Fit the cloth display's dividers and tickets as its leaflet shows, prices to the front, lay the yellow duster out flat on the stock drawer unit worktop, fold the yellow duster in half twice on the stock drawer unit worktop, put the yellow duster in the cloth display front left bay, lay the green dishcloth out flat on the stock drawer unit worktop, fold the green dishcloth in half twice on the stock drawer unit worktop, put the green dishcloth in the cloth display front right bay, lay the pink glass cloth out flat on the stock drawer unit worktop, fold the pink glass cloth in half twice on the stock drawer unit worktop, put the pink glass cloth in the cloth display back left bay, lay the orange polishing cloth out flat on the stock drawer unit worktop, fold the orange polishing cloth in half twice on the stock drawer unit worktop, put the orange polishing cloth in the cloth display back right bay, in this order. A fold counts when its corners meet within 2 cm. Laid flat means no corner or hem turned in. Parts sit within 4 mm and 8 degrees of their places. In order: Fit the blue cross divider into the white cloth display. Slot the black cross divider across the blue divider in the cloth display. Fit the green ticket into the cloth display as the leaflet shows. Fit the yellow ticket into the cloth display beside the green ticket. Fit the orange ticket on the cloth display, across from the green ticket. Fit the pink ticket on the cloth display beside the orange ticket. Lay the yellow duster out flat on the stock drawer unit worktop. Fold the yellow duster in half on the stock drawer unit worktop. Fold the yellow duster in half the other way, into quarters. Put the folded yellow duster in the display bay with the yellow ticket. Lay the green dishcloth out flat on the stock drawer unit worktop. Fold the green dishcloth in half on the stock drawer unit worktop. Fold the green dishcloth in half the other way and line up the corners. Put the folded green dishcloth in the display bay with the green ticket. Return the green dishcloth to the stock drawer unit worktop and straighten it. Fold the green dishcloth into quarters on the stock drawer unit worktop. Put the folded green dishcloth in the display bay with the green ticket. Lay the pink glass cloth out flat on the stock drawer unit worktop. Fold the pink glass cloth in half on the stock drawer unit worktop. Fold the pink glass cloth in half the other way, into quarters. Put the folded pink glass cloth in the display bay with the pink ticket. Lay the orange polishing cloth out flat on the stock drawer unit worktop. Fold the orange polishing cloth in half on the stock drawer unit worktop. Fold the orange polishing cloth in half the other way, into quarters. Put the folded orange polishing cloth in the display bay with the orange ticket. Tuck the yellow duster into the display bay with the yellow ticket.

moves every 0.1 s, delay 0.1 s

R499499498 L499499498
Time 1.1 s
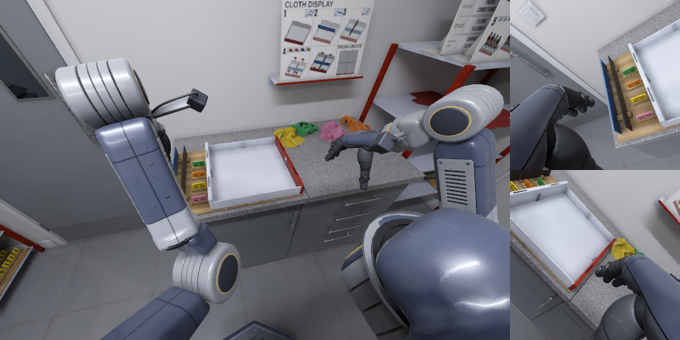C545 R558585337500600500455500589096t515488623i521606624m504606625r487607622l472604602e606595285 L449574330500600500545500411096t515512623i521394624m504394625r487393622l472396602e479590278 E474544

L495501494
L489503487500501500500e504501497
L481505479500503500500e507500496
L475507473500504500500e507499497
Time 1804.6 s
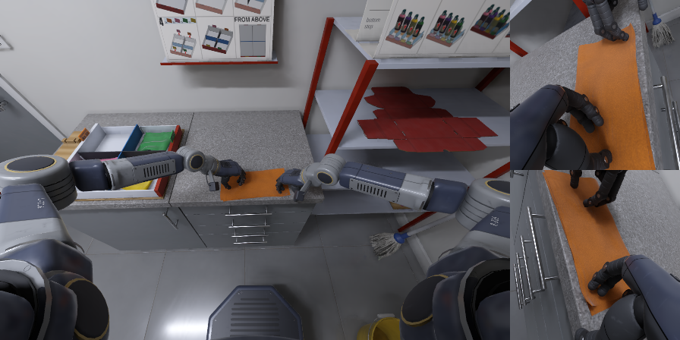C552 R532656341507600494427510568051t515514624i524580626m506580626r490540566l479539559e611578287 L479656353502600501412502452029t515475624i523430625m506431625r490460566l479461560e399575297 E500552

R501501491499504499500 L502500499500504500500
R501501491499504499500i500499499 L502500499500504500500
R500502491499504500500m500499499 L502500500500504500500t500498500m500501500
R500501491499504500500 L503500500500504500500t500493499i500502500m500503499r500499498l500500498
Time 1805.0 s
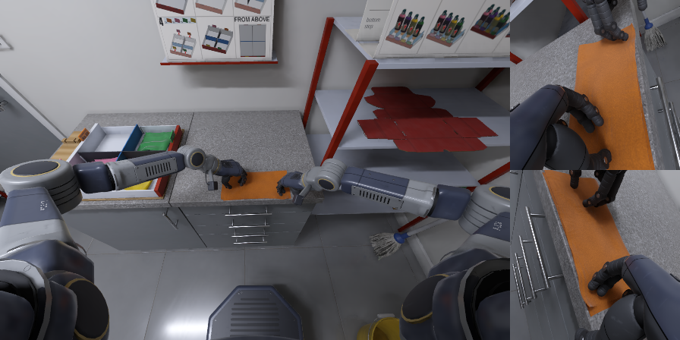C552 R532656338507600493431510572050t515514624i524579625m507579625r490540566l479539559e612580285 L480656353502600501410502457029t515475624i523430625m506431625r490460566l479461560e400577297 E500552

R500501492499504499500 L502501500501504500500t501489498i500505500m500505499r500500497l501500497
R500501493500503499500i500501500m500501500 L502501499501503500500t500503501i500500501m500498501r500500501l500500501
R500501493500503500500 L502500499500503499500t500508501m500497501l500500502
R500501494500503500500 Lt499510502i500497500
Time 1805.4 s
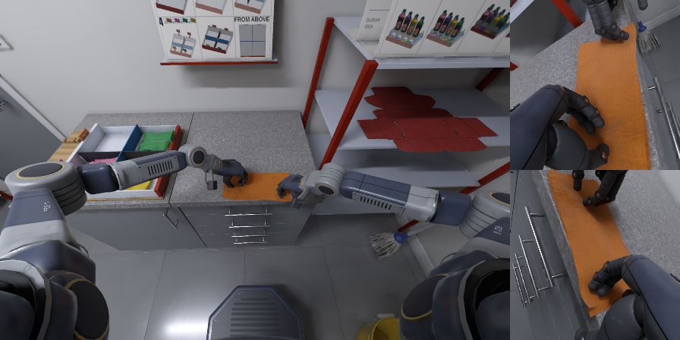C552 R532656335506600492435510576050t515514624i524579625m507579625r490540566l479539559e613582283 L481657353503600501408503462025t515472624i523432626m506432625r490460566l479461559e401579297 E500552

R500501495 L501501499500502500500t500508501
R500501496499501500500 Lt500506501
R500501497499501500500m500500501 Lt500506501
Ri500500501
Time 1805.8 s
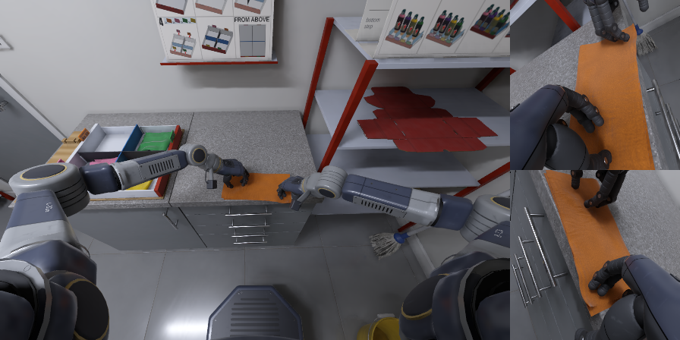C552 R532656334506600492437510577051t515514624i524580625m507580625r490540566l479539559e613583282 L482656353503600501407503464031t515476624i523430625m506431625r490460566l479461560e401580297 E500552

Lt500504501
hold
Rm499500500
Lt500502500
R500498499 L499499499
R501491500499500498500 L499494499
R501489500502500500500 L501488500500501500500t500501500
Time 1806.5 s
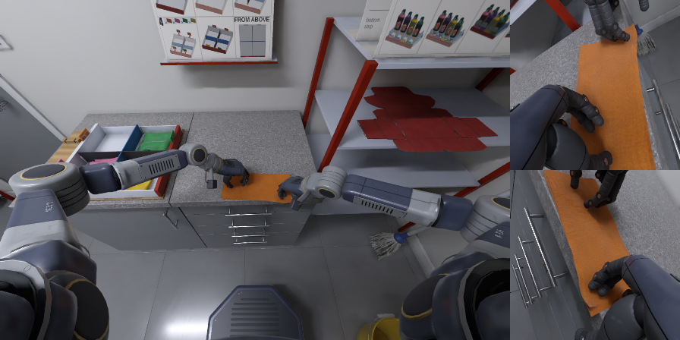C552 R532655334506599492437510577051t515514624i524580626m506580625r490540566l479539559e613582283 L482656353502600501407502464032t515478625i523430625m506431625r490460566l479461560e401579297 E500552

R502494498506499504500m501500500 L505483500500502500500t500498500
R503499496508499507500t500499500i500501499m501501500 L511483501500503499500m500499500
R503500495509499508500 L517486502501504499500
R503501495509499508500t500498500i500502500m500502500 L520489504501505499500t500499500e514498511
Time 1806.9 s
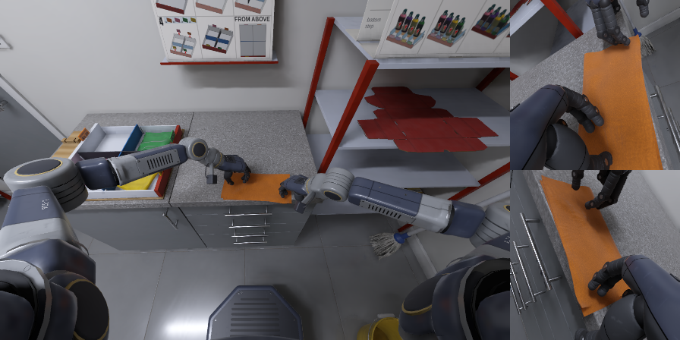C552 R533653334501600499436502577051t515514624i524580626m506580625r490540566l479539559e616584277 L484650354503600501406503466032t515477625i523430625m506431625r490460566l479461560e402577298 E500552

R503502495509499508500 L520491504500505499500e515498512
R503502496509499508500t500498500i500502500m500502500 L519490504500505499500e515500511
R502501496509499507500 L519489504501505499500e515501510
R502500495509499507500t500498500 L519489504501505498500e516500509
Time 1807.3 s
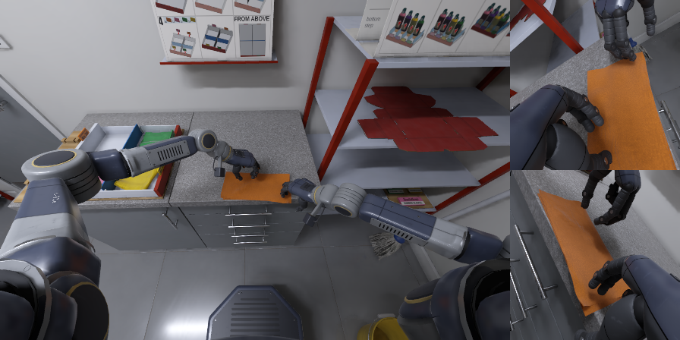C552 R534653333488598514436481574055t515512624i524582625m506582625r490540566l479539559e619590261 L494645356504600501403505475031t515476625i523430625m506430625r490460566l479461560e409575304 E500552

R502501495509499508500m500501500 L519490504500505498500
R501503497509499508500i500501500 L520493503500506499500
R498506499509499507500 L521499502500506501500
R495507500509499508500 L522502503500506501500
